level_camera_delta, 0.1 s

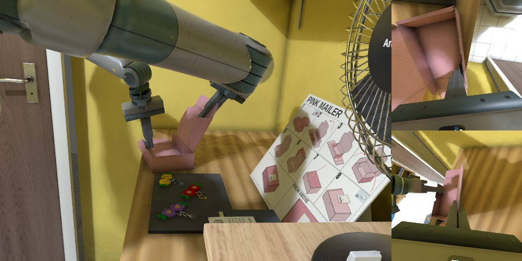R 36 266 1009, -55 80 24, 83 47 30, 2. L -142 375 1028, 12 96 25, -93 20 -32, 0. Base. Camera 416, 1 30 96, 100 -5 0

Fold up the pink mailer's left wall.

R500503500501501500498 L492498488500500500500 B500500500
